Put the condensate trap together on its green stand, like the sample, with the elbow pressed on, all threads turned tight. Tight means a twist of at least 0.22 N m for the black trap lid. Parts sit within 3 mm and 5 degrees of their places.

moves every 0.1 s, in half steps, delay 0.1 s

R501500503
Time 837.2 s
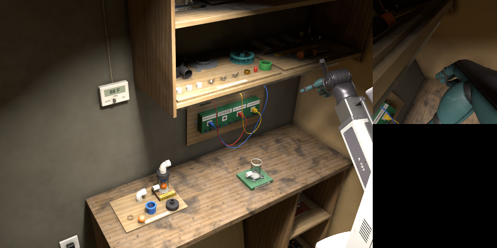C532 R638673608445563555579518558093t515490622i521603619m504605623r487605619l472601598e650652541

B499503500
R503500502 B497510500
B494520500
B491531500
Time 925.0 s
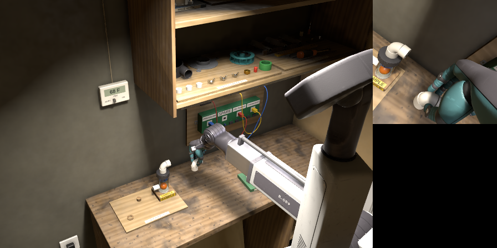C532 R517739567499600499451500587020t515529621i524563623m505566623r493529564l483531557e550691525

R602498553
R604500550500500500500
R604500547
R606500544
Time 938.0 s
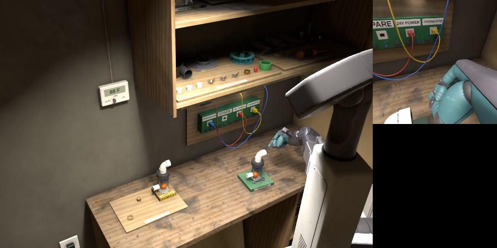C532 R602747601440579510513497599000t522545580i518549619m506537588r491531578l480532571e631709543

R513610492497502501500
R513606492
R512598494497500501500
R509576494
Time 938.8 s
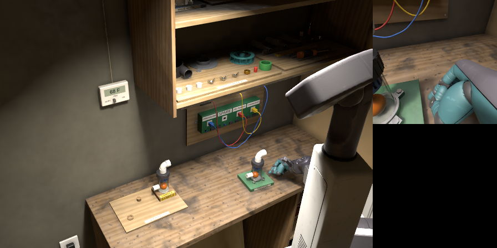C532 R606782598438578508513500599000t522545580i518549619m506537588r491531578l480532571e634737542

hold
hold
R494508498
R487514494
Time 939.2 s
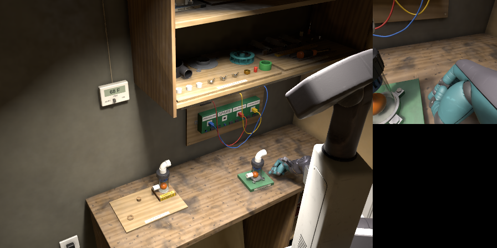C532 R606782598439579508513500599000t522545580i518549619m506537588r491531578l480532571e634737542

R479512488
R475506487
R481502492
hold
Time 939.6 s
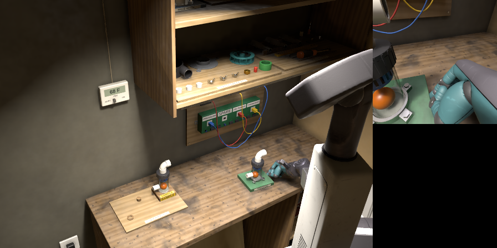C532 R603784595439579509514500599000t522545580i518552620m506537588r491531578l480532571e631738540

Ri500497499
hold
R498502503i501496499
R505502506
R505502506i501495498
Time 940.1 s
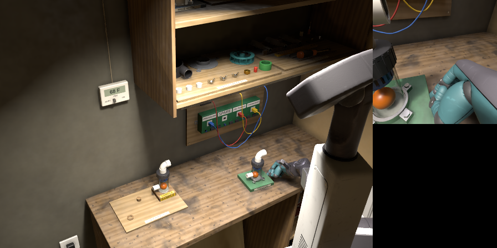C532 R603784596439579508513500599000t522545580i518551620m506537588r491531578l480532571e631738539

hold
hold
Ri500499500
R498500499
R486502493
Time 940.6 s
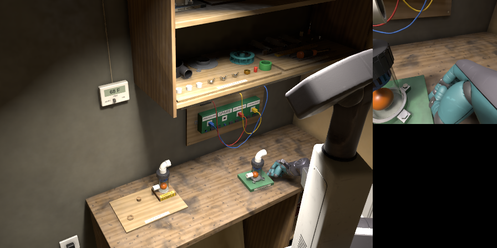C532 R603784596439579508513500599000t522545580i518549619m506537588r491531578l480532571e632738540

R474502489i500498499
R475502490
hold
Ri501491497
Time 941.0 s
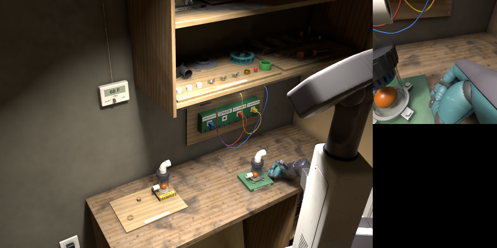C532 R602783595439579509514500599000t522545580i517554620m506537588r491531578l480532571e630738539

Ri502489496
Ri502489496
hold
Ri502490496
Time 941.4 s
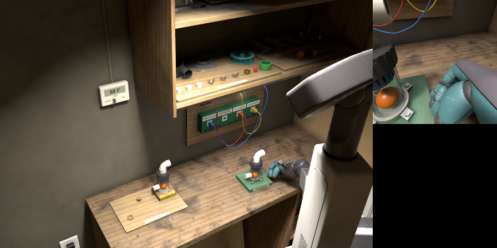C532 R601784595439579509513500599000t522545580i517552620m506537588r491531578l480532571e629738539

R503502502i502489496
R513502506
R513500506i501493497
Ri500498499
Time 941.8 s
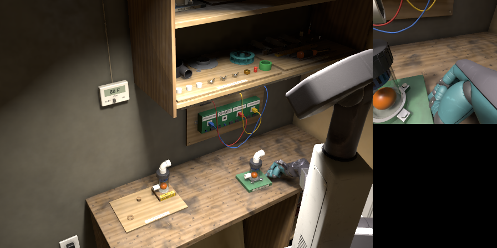C532 R602784595439579508513500599000t522545580i519545618m506537588r491531578l480532571e630738539

Ri499502501
Ri499503502
R502500504
R513490509i499503501
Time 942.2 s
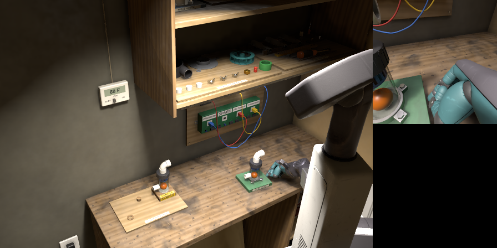C532 R602784595439579508513500599000t522545580i518547618m506537588r491531578l480532571e631738540

R527478514
R541462518501502503500
R550448522501504506500
R552434523502506511500
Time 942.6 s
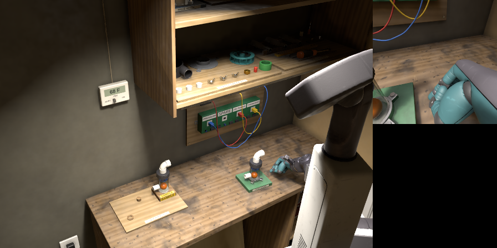C532 R609778598438578509514500599000t522545580i518550619m506537588r491531578l480532571e635735542

R549422524501508516500
R549420521503508517500
R545424519503508517500
R536440515503506514500
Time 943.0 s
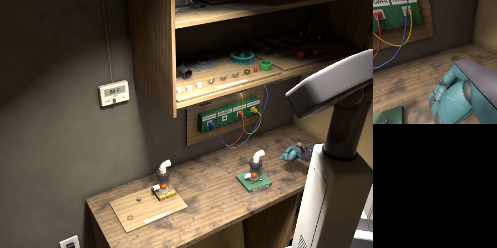C532 R619762603431571514519500598000t522545580i518550619m506537588r491531578l480532571e645725544

R524458511502504508500
R513480506
hold
hold
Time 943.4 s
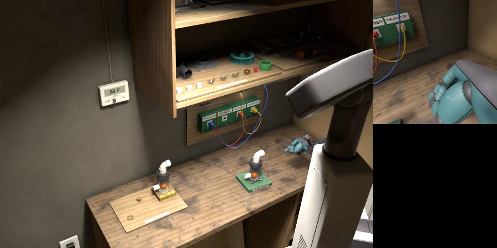C532 R623754605428567516521500598000t522545580i518550619m506537588r491531578l480532571e650719545

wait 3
Rt499500504i499508502m500501502r500500501
Rt497490526i498521504m499511517r499502512l500501503
Rt495466541i500538503m497538533r497524536l497513523
Rt494448537i503544499m498560532r497551542l492539534
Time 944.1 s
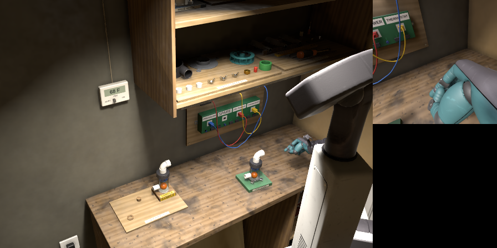C532 R623754605428567516521500598000t520543594i516562622m505542597r491532585l480532573e650719545

Rt496456519i504533496m501555519r498563530l491561525
Ri502517496m499535504r499554509l495556507
Rt499488499i502507498m500515499r500531498
Rt500494499m499506499l500515494
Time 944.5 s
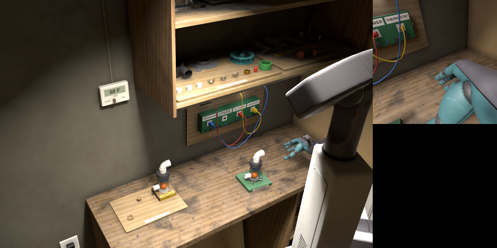C532 R623754605428567516521500598091t515495622i520601620m505601623r488597622l471592603e650719545

Rr500505498
Ri501501500
Rr500502499
hold
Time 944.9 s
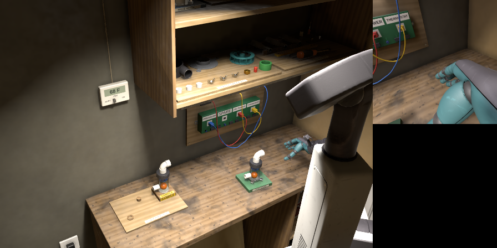C532 R623754605428567516521500598093t515490622i521603619m504605623r488606620l472601598e650719545

hold
hold
hold
hold
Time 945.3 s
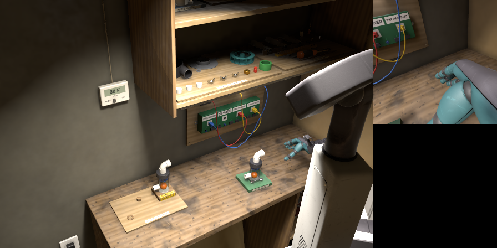C532 R623754605428567516521500598093t515490622i521604619m504605623r488607619l472601598e650719545

hold
hold
hold
hold
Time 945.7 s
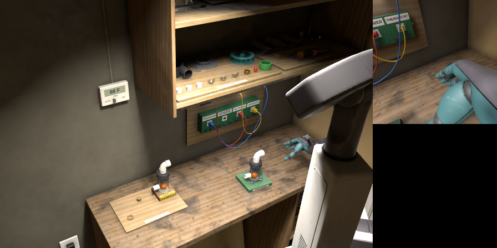C532 R623754605428567516521500598093t515490622i521604619m504605623r488607619l472601598e650719545

done
